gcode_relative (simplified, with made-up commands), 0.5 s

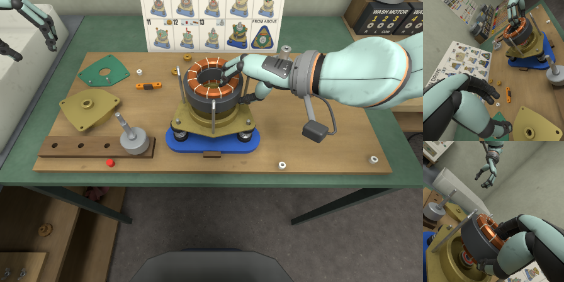R 467 -40 958, 23 43 -87, 46 74 49, 26, tips 12 18 104, 20 56 105, 6 57 106. L 500 296 1024, 0 0 -100, -57 82 0, 39, tips 13 -13 105, 20 -65 105, 5 -65 105. Base. Head 0 46. Camera 203 1 1240, 49 0 -87, 0 -100 0

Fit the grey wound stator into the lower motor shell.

T1 G91 G1 X-0.7 Y-0.5 Z-24.6 A0.0 B0.0 C0.0 S10.9
T2 G91 G1 X0.0 Y0.0 Z0.0 A0.0 B0.0 C0.0 S39.6
